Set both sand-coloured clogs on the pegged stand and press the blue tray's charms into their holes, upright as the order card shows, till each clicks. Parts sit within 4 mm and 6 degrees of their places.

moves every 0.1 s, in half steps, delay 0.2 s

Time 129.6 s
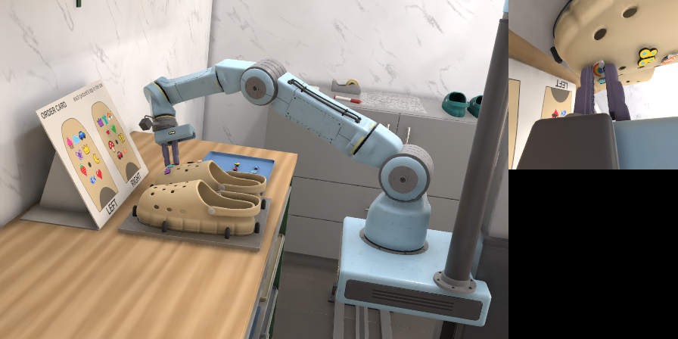C518 R457635641524579444593464489013e513570631

R500498504
R499496506
hold
hold
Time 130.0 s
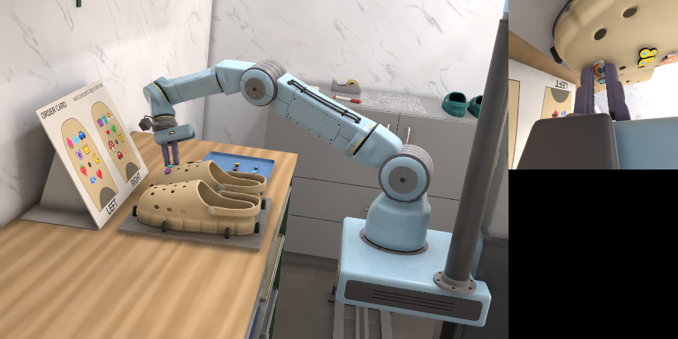C518 R457635641525579444593464490013e513571632

hold
R498498499
R499500497
hold
R499500497500500500510
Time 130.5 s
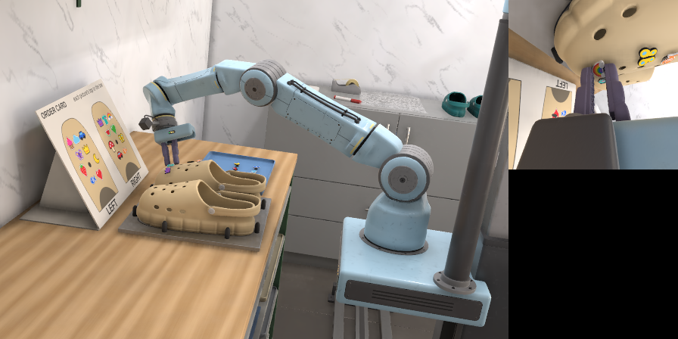C518 R457634642525579444593464490013e513571632

R500500500500500500504
R499498502
R495490509
R496482518500498500512
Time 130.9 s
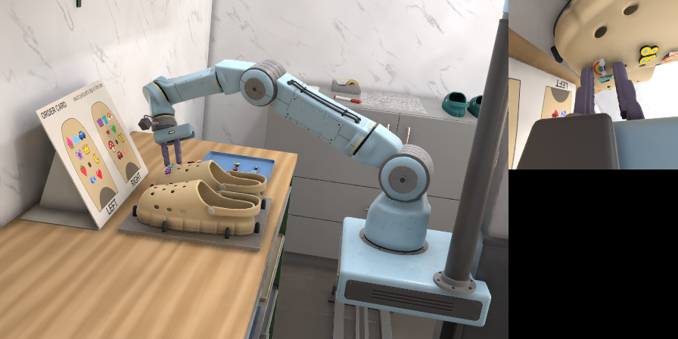C518 R457634641525579445593464490023e513571632

R520486540502496504500
R551498559509490508500
R576506572517482515500
R589514578524472522500
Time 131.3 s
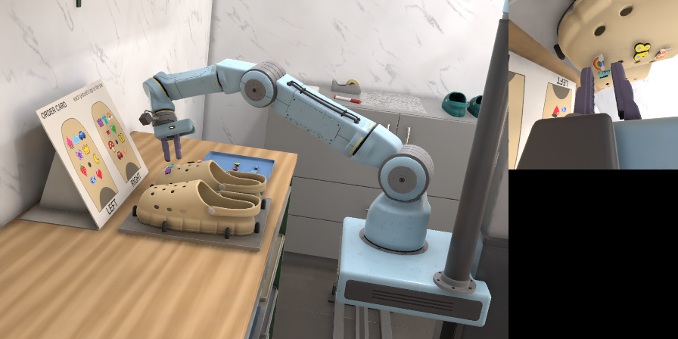C518 R458632646525580445593465491025e514571634

R597518583529468525500
R599520584532468524500
R599522584532468524500
R599524587531466526500
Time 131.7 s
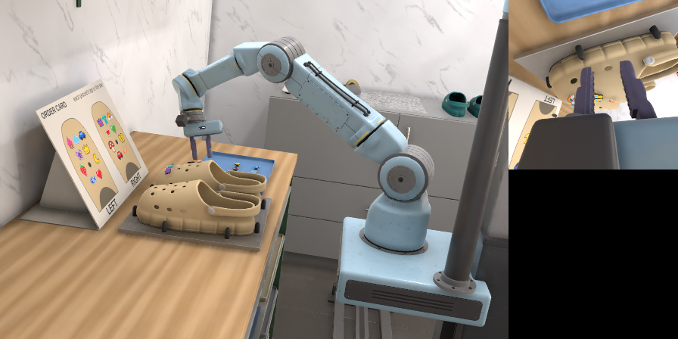C518 R476635662520591463598480504029e524553634

R597528583531466526500
R590534579530470523500
R571538560521480515500
R549538539511490509500
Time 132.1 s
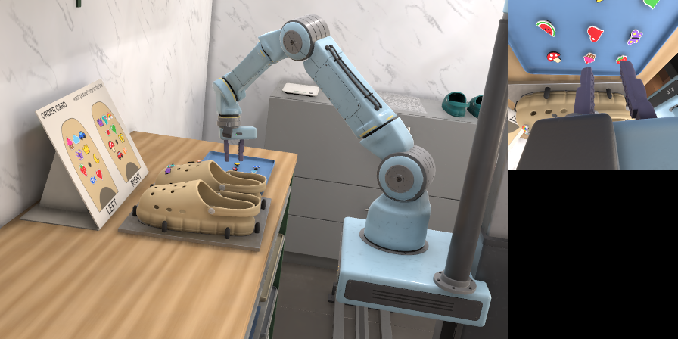C518 R497640680507599489597496525029e536540636

R522528518505496503500
R509510508
hold
R500500500500500500500
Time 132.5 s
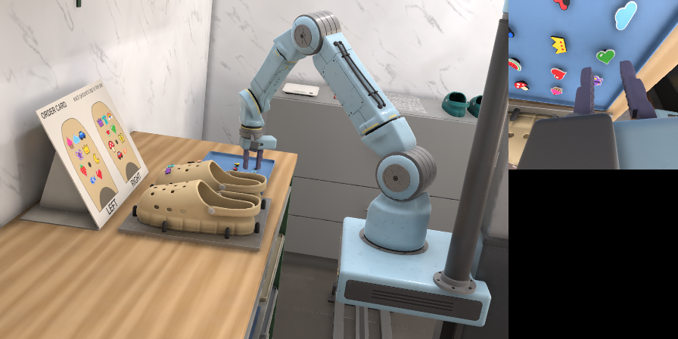C518 R509648689500600499594500534029e542538642

hold
R501512498
R501526498
R500528500
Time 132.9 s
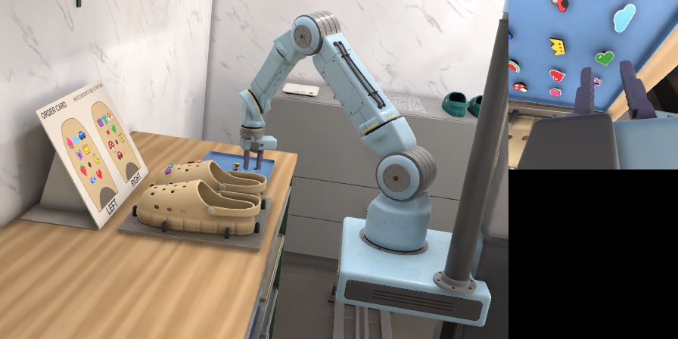C518 R509648689500600500594500535029e542538642

R500522500
R503514499
R503506499500500500471
R502500501
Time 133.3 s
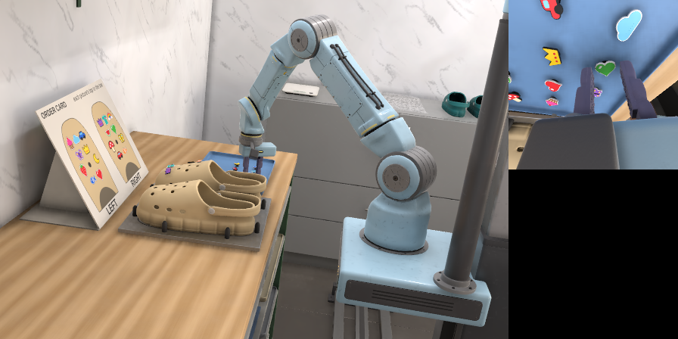C518 R509653689500600500594500534029e540541644

hold
hold
hold
hold
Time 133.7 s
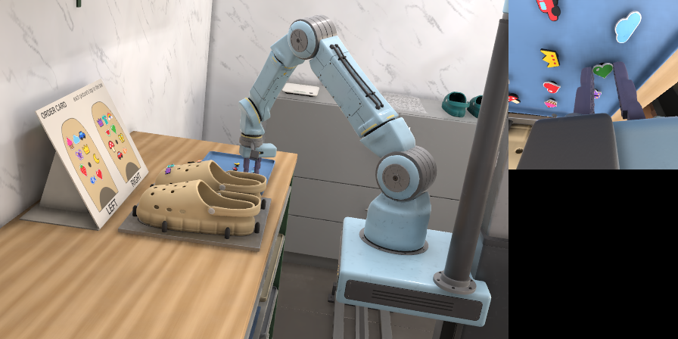C518 R509654689500600500594500534022e540541644

R500498500
R500486500
R498470496
R482462480498494499500
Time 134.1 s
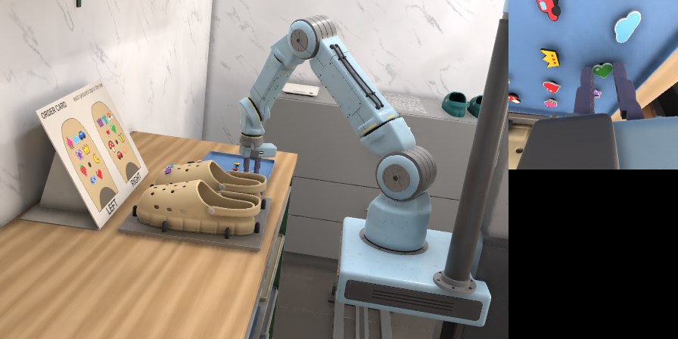C518 R509653689500600500594500534021e540541644

R462460455497484498500
R441458436493468496500
R432458423489454495500
R428460418485446493500
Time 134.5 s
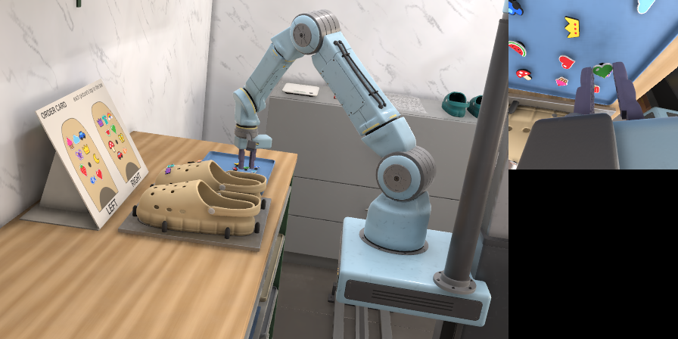C518 R504645683501600498591500542021e541537639

R430462419485444493500
R426462417487442494500
R428464418487444494500
R430466419488446493500
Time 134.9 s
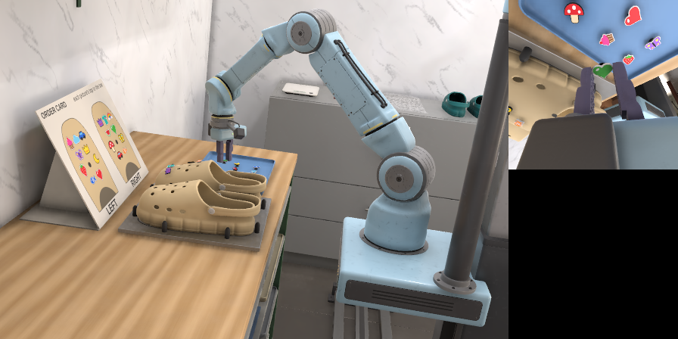C518 R488636665508599490566502575021e538537633

R431468421488448493500
R437472426487452494500
R445476436489460495500
R458482451492474498500
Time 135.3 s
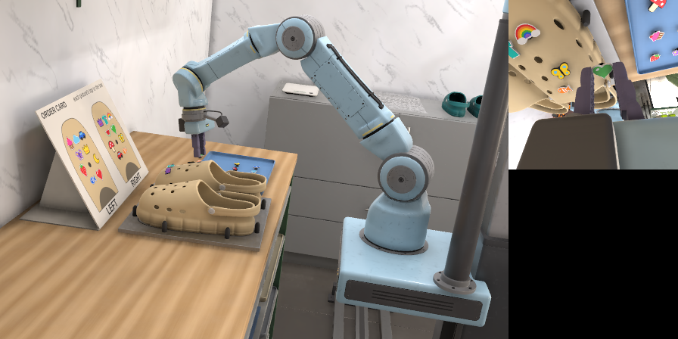C518 R473628648518597486532508595021e531540627

R465488458497484498500
R477496472
R485502482
R495502492499500502500
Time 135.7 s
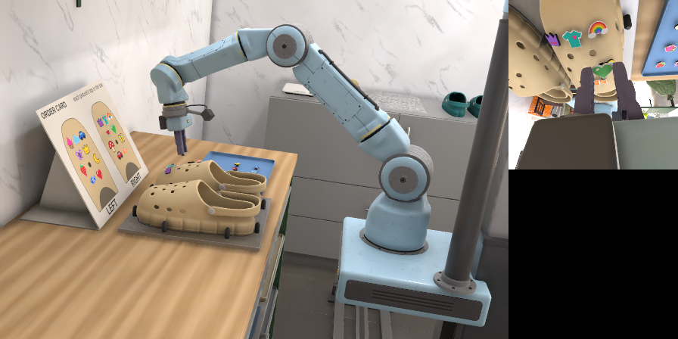C518 R464625638523596485514512598021e526545624

hold
hold
hold
R504514500503498499500
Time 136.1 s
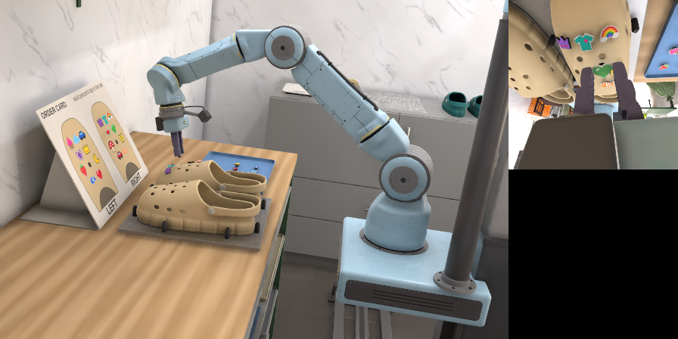C518 R463625636522596485514512598021e524546623

R508528498504498498500
R508532495504500498500
R508526495
R507520497
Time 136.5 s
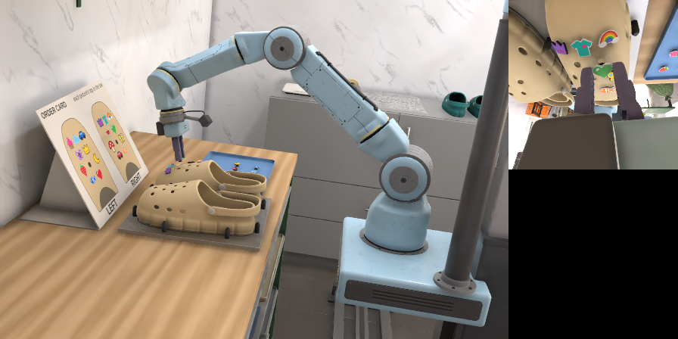C518 R464628636523596487513511599021e524546622

R504518498
R504518498
hold
R502504501
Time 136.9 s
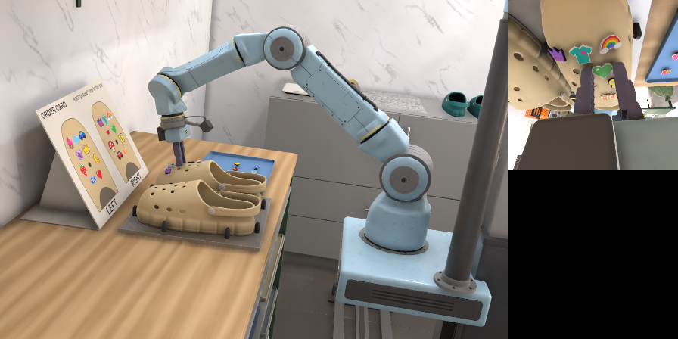C518 R464631635523597488513509599021e524547622

R499492502
R499490502
R497492501
hold
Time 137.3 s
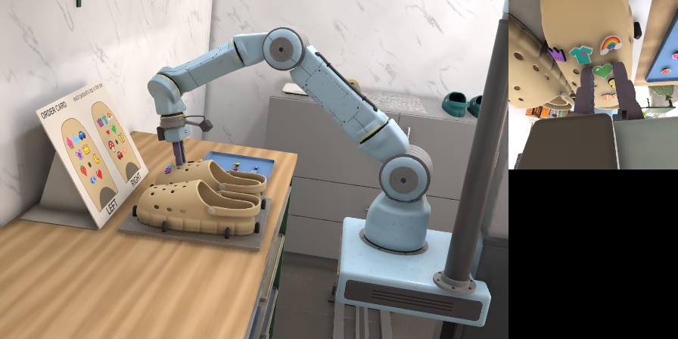C518 R464631636523596487513510599021e524547622

hold
hold
R502502497
R503506495
R500504496500498500500
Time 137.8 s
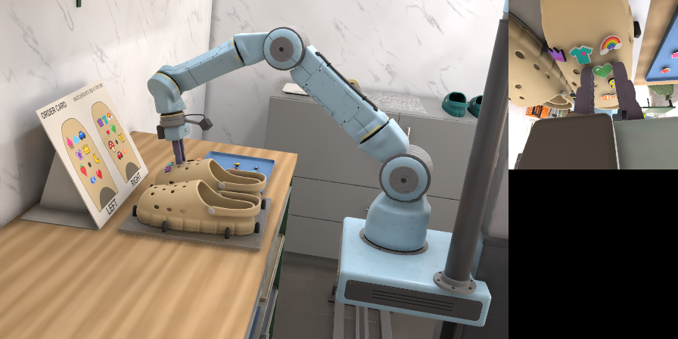C518 R464630636524596487513510599021e524547622

R499500497500498500510
R500500500500500500504
hold
hold
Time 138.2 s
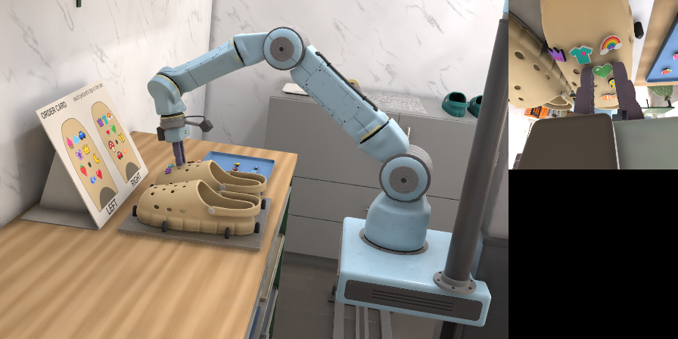C518 R464631635524596488512510599022e524547622

R499498502
R497486501
R497474505500502500493
R506476532502508501500
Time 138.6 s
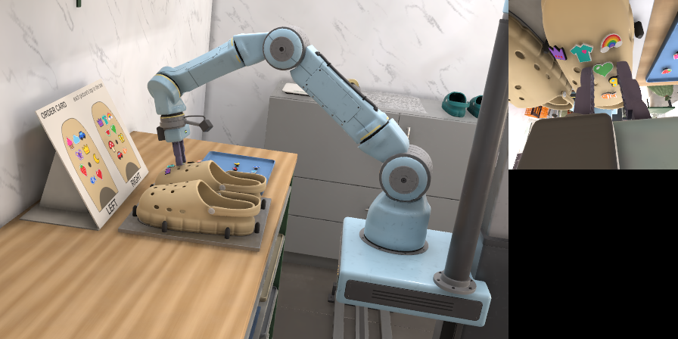C518 R464631635524596487513510599026e524547622

R519488565504518505500
R531506594509532508500
R539522608514546511500
R540538611515552514500
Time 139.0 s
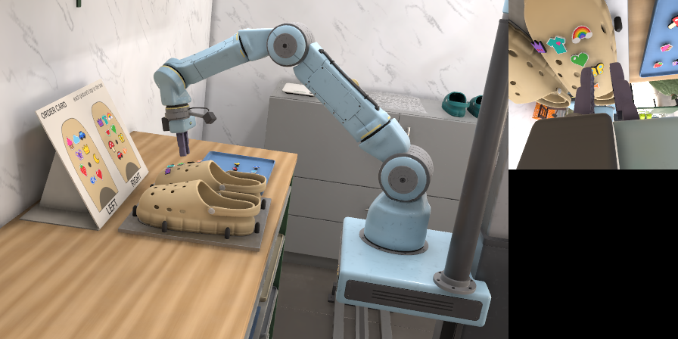C518 R467627644520597488522508597018e526545624

R540548611517552515500
R539560606515550514500
R534564594513546513500
R526558572510532511500
